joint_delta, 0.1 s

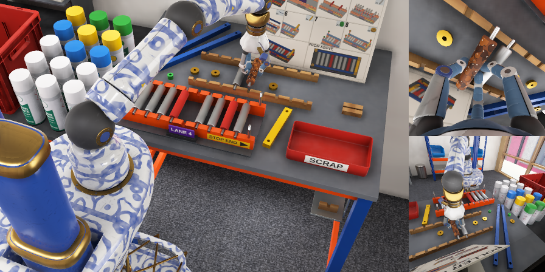R joints 21 63 1 50 -2 69 -114, 635 -221 53, -5 0 -100, -8 100 1, 20, tips 0 -26 153, 11 9 146, -10 10 145. Torso joints 538. Base. Camera -529 -518 1077, 61 25 -75, 36 -93 -1

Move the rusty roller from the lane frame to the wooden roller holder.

R497533496457493528496485t500518494i496488495m505489496 B500500500
